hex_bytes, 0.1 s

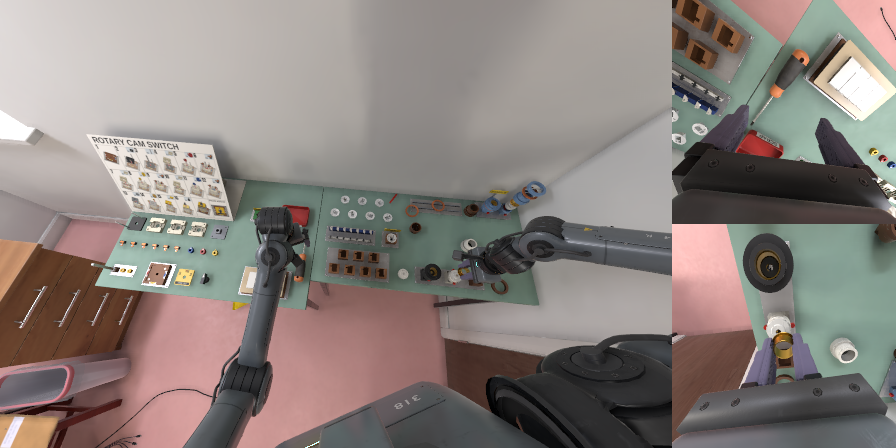R 416 723 138, 0 100 1, 3 -1 100, 26. L -144 695 211, 0 100 0, -94 0 -33, 94. Base. Camera 821, 0 92 39, 100 0 0

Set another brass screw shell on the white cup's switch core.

8217E98267FB8007CFC96800800800800800800000800800800
